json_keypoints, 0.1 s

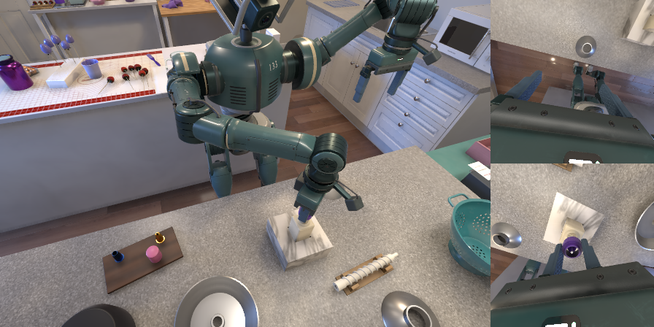R 559 -23 184, -1 0 -100, 58 -81 0, 34. L 367 267 356, 0 0 -100, 0 -100 0, 110. Base. Camera 808 -284 705, -64 24 -73, 34 94 1
{"right": {"points": [559.9, -23.3, 303.8, 543.0, -1.4, 184.0, 574.6, -45.4, 183.7]}, "left": {"points": [367.0, 266.8, 476.0, 367.0, 201.8, 356.0, 367.0, 331.8, 356.0]}, "base": [0.0, 0.0, 0.000]}

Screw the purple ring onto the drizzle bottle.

{"right": {"points": [559.9, -23.4, 291.8, 552.9, -15.3, 171.9, 564.6, -31.6, 171.8]}, "left": {"points": [366.9, 266.8, 476.0, 367.0, 201.8, 356.0, 366.9, 331.8, 355.9]}, "base": [0.0, -0.2, 0.000]}
